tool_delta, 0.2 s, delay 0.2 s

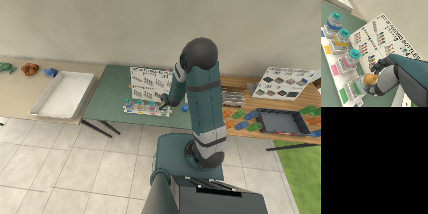R 30 757 436, 0 100 1, -33 -1 94, 41, tips 15 19 124, 24 74 126, 7 75 125. Base. Camera 904, 0 88 47, 100 0 0

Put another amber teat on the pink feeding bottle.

R467510474500500509501t500500500i500501500m500500500 B500500500
